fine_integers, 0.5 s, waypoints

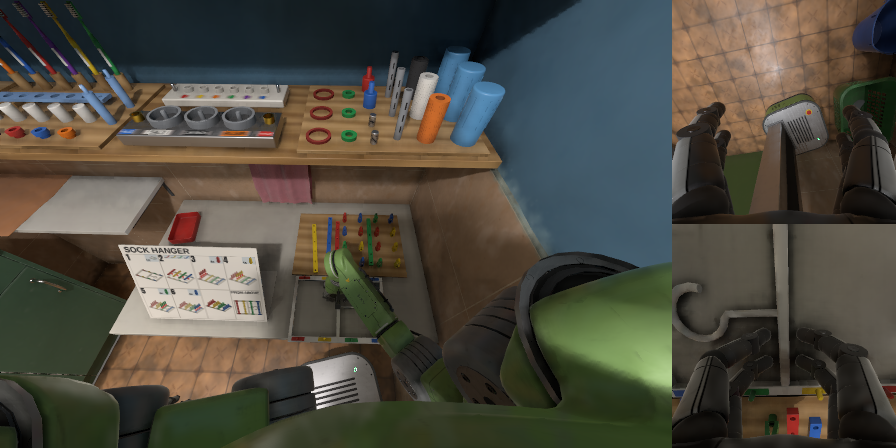R 367 -79 816, -3 1 -100, 23 97 0, 28, tips 18 -22 146, 18 22 146, -18 22 146, -18 -22 146. L 83 440 871, 0 0 -100, 91 -42 0, 126, tips 18 74 147, 18 -74 147, -18 -74 147, -18 74 147. Base. Head -12 54. Camera 102 -14 1652, 57 -12 -81, -20 -98 0
36700,-7881,81553,-3528,-30863,-62,2784,1843,-2181,14624,1842,2202,14609,-1842,2163,14606,-1842,-2168,14637,8330,43988,87133,26472,16875,43,12610,1842,7399,14658,1842,-7396,14661,-1842,-7406,14654,-1842,7406,14655,0,0,0,-2017,9489

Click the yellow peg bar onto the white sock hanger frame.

36700,-7881,85553,-3526,-30861,-61,2826,1843,-2174,14623,1842,2180,14603,-1842,2193,14602,-1842,-2227,14665,8399,43986,87132,26473,16877,38,12610,1842,7401,14657,1842,-7396,14661,-1842,-7409,14653,-1842,7408,14653,3,35,3,-1977,9487
